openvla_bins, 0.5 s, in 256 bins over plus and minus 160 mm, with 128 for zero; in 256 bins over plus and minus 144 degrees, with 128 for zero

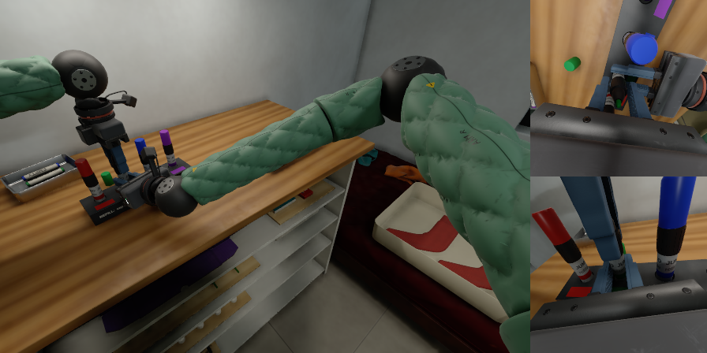R -359 6 627, -84 -17 52, 52 -51 68, 20. L -356 -28 601, 0 80 60, 79 37 -49, 31. Base. Camera 436, 0 -80 -59

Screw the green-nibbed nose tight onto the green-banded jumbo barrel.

128 128 128 128 128 128 1 128 128 128 128 91 101 78 128 128 128
